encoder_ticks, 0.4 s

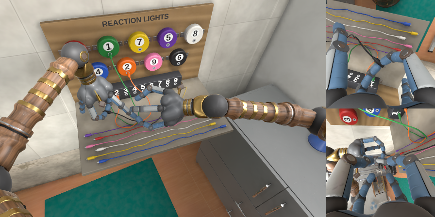R joints 49 61 -97 126 32 -37 -103, 650 85 238, 52 79 -34, -73 19 -66, 55, tips 0 -37 179, 37 0 179, 0 37 179, -37 0 179. L joints 43 72 -77 87 83 -99 9, 731 208 161, -11 -17 -98, -84 55 0, 7, tips 0 13 162, 122 0 175, 0 -13 162, -121 0 175. Torso joints 394. Base. Camera 169 184 821, 60 -24 -77, -33 -94 4
2611,2743,946,3484,2412,1626,874,55,0,-37,179,37,0,179,0,37,179,-37,0,179,2535,2872,1172,3040,2996,918,2153,7,0,13,162,122,0,175,0,-13,162,-121,0,175,394,0,0,2048

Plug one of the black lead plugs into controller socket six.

2523,2725,971,3400,2385,1634,881,34,0,-26,179,25,0,179,0,25,179,-25,0,179,2535,2872,1172,3039,2996,919,2152,0,0,6,157,129,0,171,0,-2,154,-121,0,176,394,0,0,2048
